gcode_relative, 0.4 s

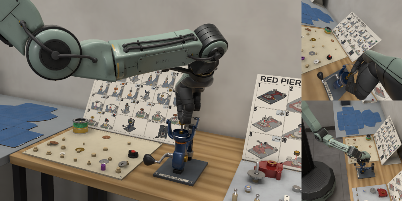R 703 157 152, -1 -2 -100, 20 98 -2, 4, tips 23 40 129, 24 71 131, 8 53 78, -13 51 69. Base. Camera 360 -660 440, 28 93 -25, 96 -28 5

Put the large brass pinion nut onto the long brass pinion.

G91 G1 X0.1 Y-0.1 Z-7.4 A0.0 B0.0 C0.0 S0.5
M100 (thumb) -1.5 0.1 -0.2
